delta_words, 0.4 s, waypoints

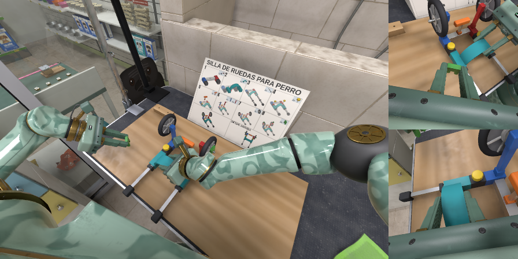R -96 511 273, -62 64 45, 58 0 81, 39. L -242 444 322, 74 65 20, 26 1 -97, 23. Base. Head 22 50. Camera 598, 0 77 64, 100 0 0

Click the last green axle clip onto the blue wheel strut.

R right 0 close 10 L right 55 up 10 away 68 cw 25 close 23 B500500500 E499500
